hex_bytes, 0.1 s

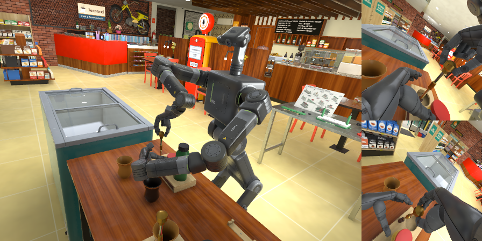R -47 471 941, 0 100 -3, -83 1 56, 22, tips 12 28 124, 24 66 125, 6 63 124, -11 41 61, -22 40 55. L -60 572 916, 64 33 70, 73 4 -68, 96, tips 15 12 123, 21 -105 124, 4 -106 125, -13 -107 122, -28 -101 104. Base. Camera 703, 4 38 92, 100 -10 0

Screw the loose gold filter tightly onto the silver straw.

800800800800800800ED4800800800800800800800800800800800800800800800800800800800800800000800800800800800800800800800800800800800800800800800800
